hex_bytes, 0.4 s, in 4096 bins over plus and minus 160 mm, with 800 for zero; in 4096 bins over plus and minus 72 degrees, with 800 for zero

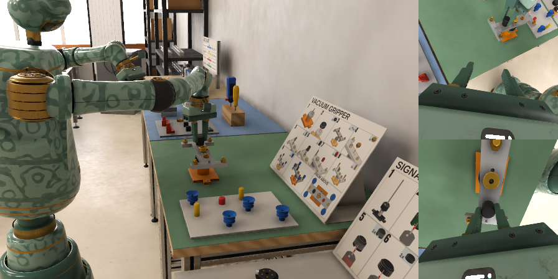R -31 433 1313, 0 100 1, -85 0 -52, 28. L -247 317 1480, 57 77 -28, -44 -1 -90, 64. Base. Camera 555, 0 32 95, 100 0 0

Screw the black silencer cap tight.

7FF8008047F780D934FEF8008008008008008006B6800800800
